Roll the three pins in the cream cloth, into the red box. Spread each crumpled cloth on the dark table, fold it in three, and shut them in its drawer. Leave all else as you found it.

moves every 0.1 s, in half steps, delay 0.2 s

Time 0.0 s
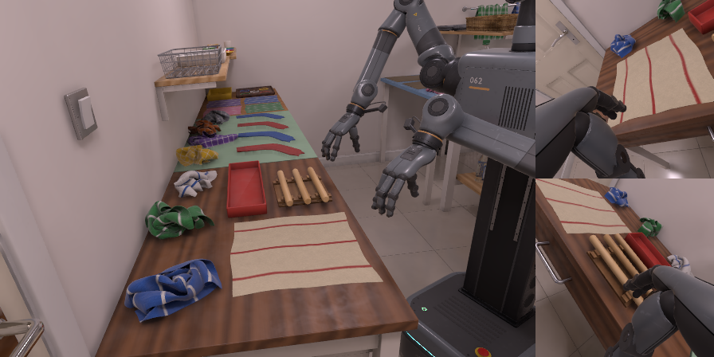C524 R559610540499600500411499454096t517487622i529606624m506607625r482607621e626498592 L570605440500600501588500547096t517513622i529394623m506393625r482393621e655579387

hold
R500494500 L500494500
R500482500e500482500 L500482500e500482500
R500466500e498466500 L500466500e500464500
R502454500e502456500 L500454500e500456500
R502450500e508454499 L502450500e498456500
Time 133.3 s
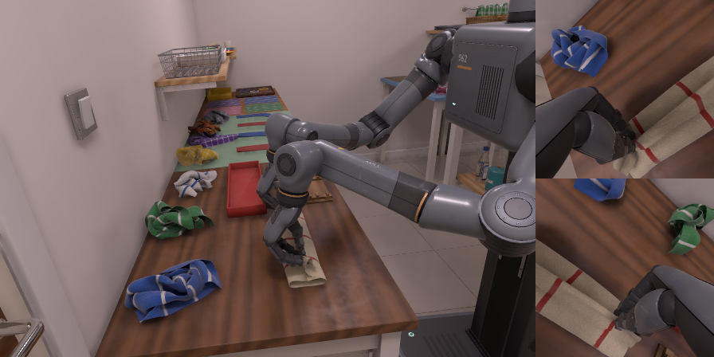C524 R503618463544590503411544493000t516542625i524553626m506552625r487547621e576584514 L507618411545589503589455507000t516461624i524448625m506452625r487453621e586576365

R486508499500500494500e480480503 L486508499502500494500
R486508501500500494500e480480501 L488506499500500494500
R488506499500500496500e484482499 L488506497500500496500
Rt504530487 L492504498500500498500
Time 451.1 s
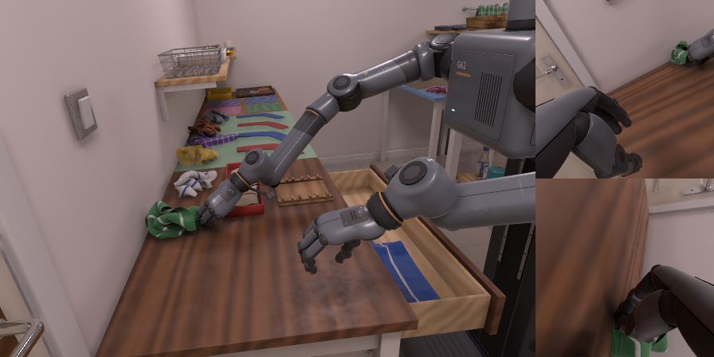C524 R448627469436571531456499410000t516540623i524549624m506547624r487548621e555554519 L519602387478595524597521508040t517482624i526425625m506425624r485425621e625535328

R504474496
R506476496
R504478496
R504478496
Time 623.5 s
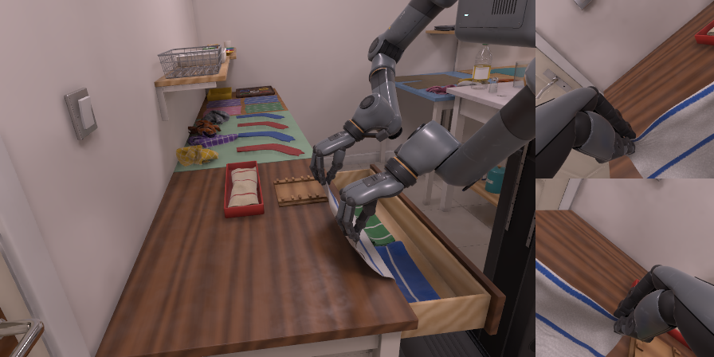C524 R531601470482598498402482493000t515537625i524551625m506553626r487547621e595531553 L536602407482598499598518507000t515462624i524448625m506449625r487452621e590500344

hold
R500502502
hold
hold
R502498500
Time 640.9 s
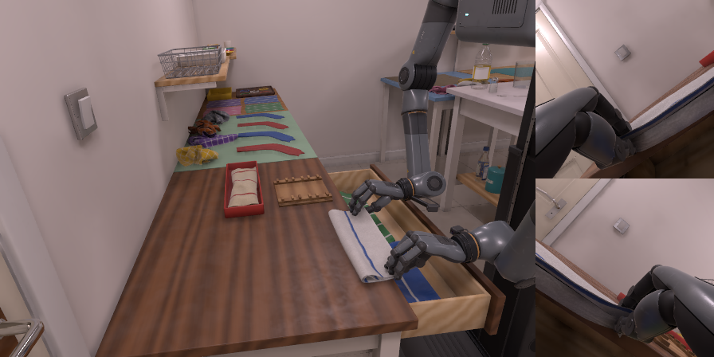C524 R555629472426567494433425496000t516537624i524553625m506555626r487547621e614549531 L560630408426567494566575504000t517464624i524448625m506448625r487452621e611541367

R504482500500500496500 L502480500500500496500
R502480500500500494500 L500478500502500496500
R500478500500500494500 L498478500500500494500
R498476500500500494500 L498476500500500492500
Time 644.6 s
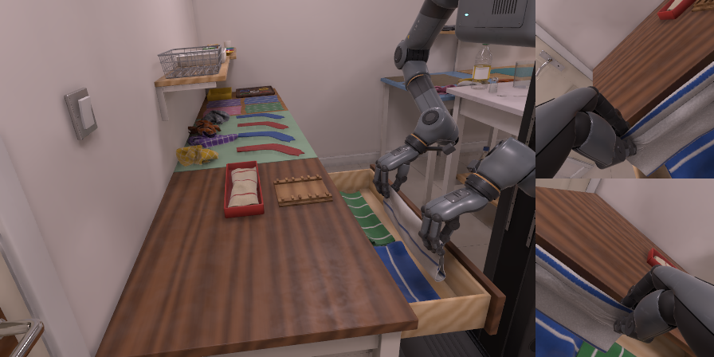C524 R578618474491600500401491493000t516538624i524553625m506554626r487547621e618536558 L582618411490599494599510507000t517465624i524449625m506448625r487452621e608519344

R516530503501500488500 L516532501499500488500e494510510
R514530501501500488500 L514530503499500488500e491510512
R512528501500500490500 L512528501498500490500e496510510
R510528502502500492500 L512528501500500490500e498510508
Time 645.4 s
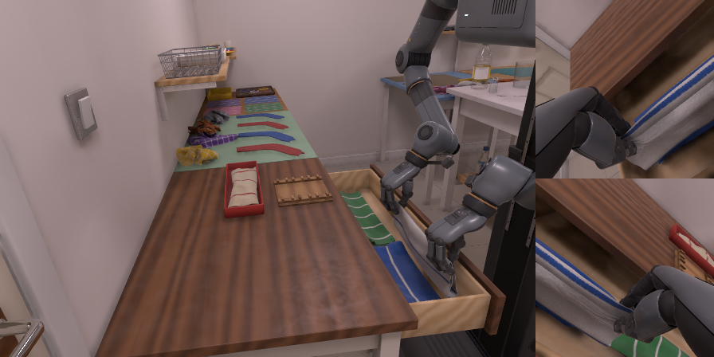C524 R584631475507600501401507493000t516538624i524553625m506554626r487547621e618538554 L589631411507599493600493507000t517465624i524449625m506448625r487452621e606524348

hold
hold
hold
hold
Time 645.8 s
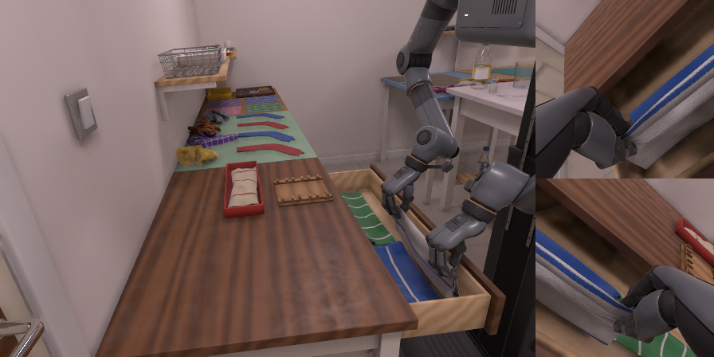C524 R586635475511599501401511493000t516538624i524553625m506554626r487547621e619539553 L590635412511599492599490507000t517465624i524449625m506448625r487452621e607525349

hold
R500500500
R498502500 L498500500
R494506500 L494504500
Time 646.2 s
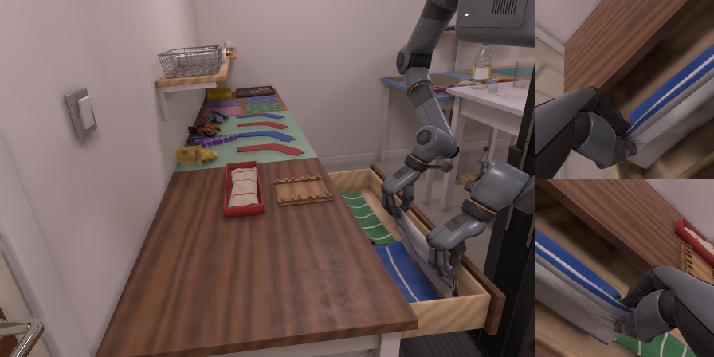C524 R586635475511599501401511493000t516538624i524553625m506554626r487547621e619539553 L590635412511599492599490507000t517465624i524449625m506448625r487452621e607525349

R492510498 L492508500
R490512498 L490512500
R490512500 L488514497500500498500
R490514500 L488514497
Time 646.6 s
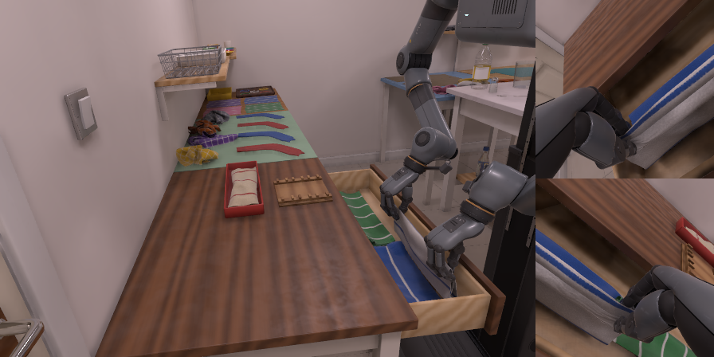C524 R585636475511599501401511493000t516538624i524553625m506554626r487547621e618540552 L589636412511599492599490507000t517465624i524449625m506448625r487452621e606526350

R488516499 L488514499
R488518499e486504489 L488516499
R486518499 L488518499
R484518499 L486518497
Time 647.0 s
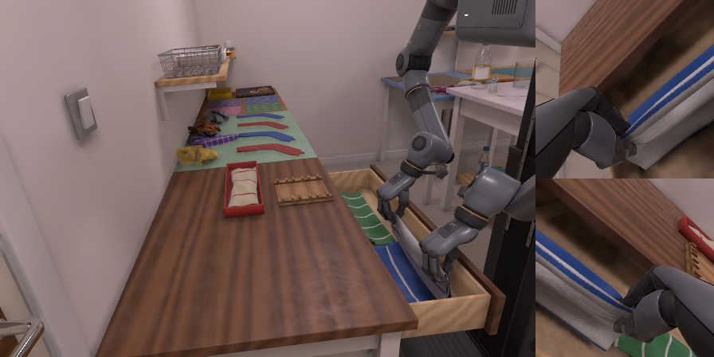C524 R582639474511599501401511493000t516538624i524553625m506554626r487547621e617541551 L587639411512599492599489507000t517465624i524449625m506448625r487452621e606527351

R484516499500500502500 L486518499500500502500e491506512
R486516499 L484516499
R484516499500500502500 L482516499500500504500
R482516499500500504500 L482516499
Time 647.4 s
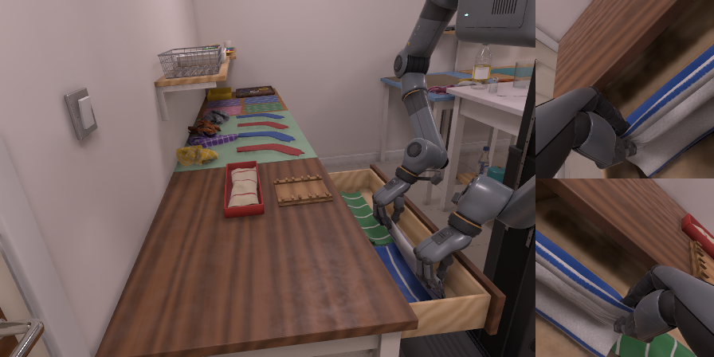C524 R579643474510599501401510493000t516538624i524553625m506554626r487547621e615542548 L584643411511599492599489507000t517465624i524449625m506448625r487452621e605529353

R482516497 L484516499500500502500
R484516499500500502500 L484516497500500504500
R484516499500500502500 L484516497
R484514499500500504500 L484516499500500502500
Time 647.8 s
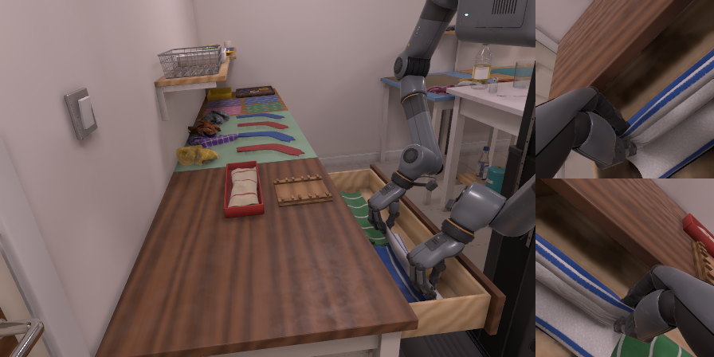C524 R575647474508600501401508493000t516538624i524553625m506554626r487547621e614543545 L580646411509599492599491507000t517465624i524449625m506448625r487452621e604530356

R484514499 L484514499500500502500
R486514499500500502500 L486514499500500502500
R486514499500500502500 L486514499500500502500
R486514499 L488512497500500502500
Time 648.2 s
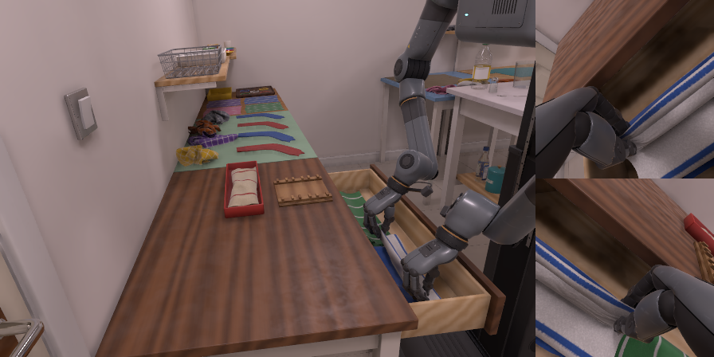C524 R572650474506600501400506493000t516538624i524553625m506554626r487547621e613544542 L577650411507599492600493507000t517465624i524449625m506448625r487452621e604532358

R488512499500500502500 L488512497500500502500
R490510500 L490512500500500502500
R492508500500500502500 L492508500500500502500
hold
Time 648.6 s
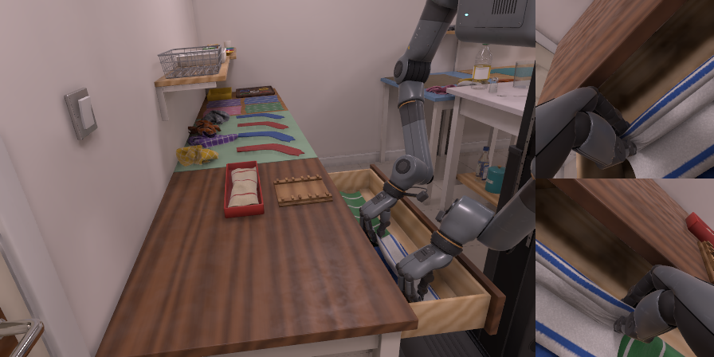C524 R569653473505600501400505493000t516538624i524553625m506555626r487547621e612545540 L573653410506599492600495507000t517465624i524449625m506448625r487452621e604534360

hold
L500500500
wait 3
Rm500488494r500501500
R498500502t503522491i499490495m500494496r499506500 Lt502479491i499510495m500504497r500495501
R498500502500500502500t501501497i501509500m500508499r499515501 L500500500500500502500t501498498i501491501m500490500r499487501
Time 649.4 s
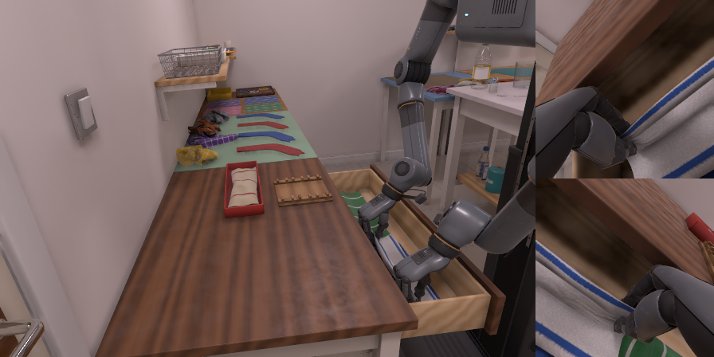C524 R568654473504600500400504493000t516538624i524553625m506555626r487547621e612546539 L572654410505600492600496507000t517465624i524449625m506448625r487452621e604535361

Rt501484499i502518500m500513499r498523501 L498500500t500514500i502481500m500484500r498479500
Rt500479500m500518499r498517500 Lt500519501i502479500m500480500r498480499e494498502
R500498498i501513500r499508499 Li501485499m500487500
R498498498t500492500r499506499 Lt500507500i501494499r499493499
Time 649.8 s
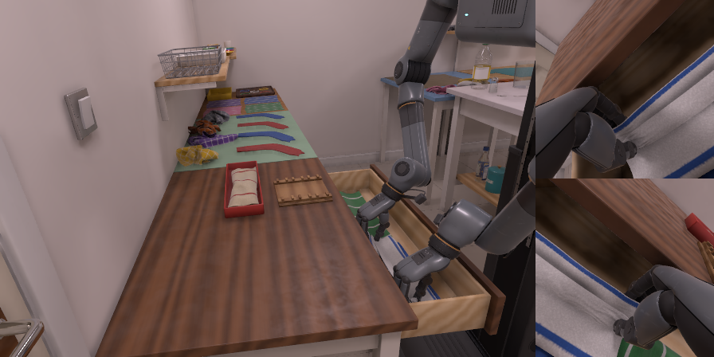C524 R567654474503600500400503493018t517531623i525566625m506564625r486566622e612546539 L572654410504600492600497507018t517470623i525436625m506435625r486436622e604535361

R498500500500500502500t500498500i500502499m500501500 L498500500500500502500r500497500
Lr500499500
R500500500
hold
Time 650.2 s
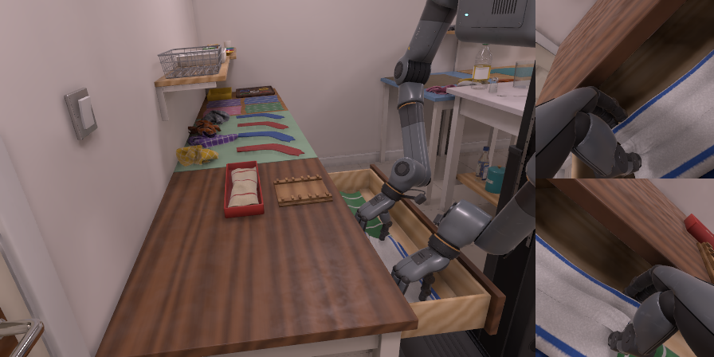C524 R567654473502600500400502493039t517519623i526574624m506574625r485574621e612546538 L571654410503600491600498507038t517481623i526426624m506426625r485426621e603535362

R498498500
R498498500500498502500 L498500500
L498500500500500502500
hold
hold
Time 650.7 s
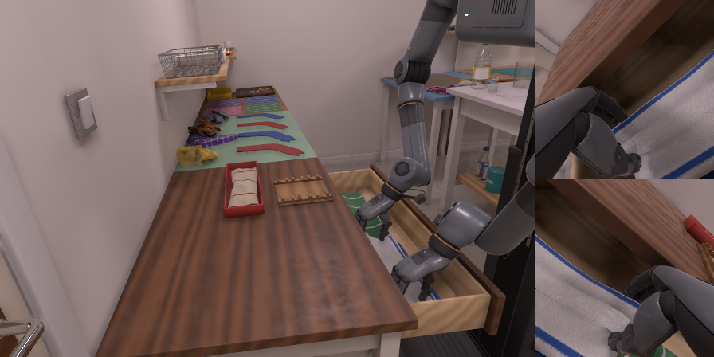C524 R567654473502600500400502492038t517519623i526574624m506574625r485574621e612546539 L571654410503600491600498507039t517481623i526426624m506426625r485426621e604535362

hold
R500492500500502502500 L502492500500500502500
R502486500498502506500 L502484500500500506500
R502482500498500508500e499494512 L502480500500500508500
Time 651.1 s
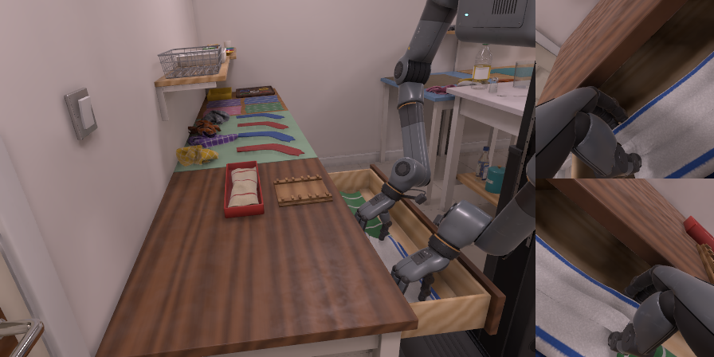C524 R567654473501600500400501492038t517519623i526574624m506574625r485574621e612546539 L571654410502600491600499507039t517481623i526426624m506426625r485426621e604535362

R502480502500500508500e497494512 L502480502500500508500
R502478500500500508500 L502478500500500506500
R504478500500502506500 L502474500500500506500
R502474500500502506500 L500472500500500508500
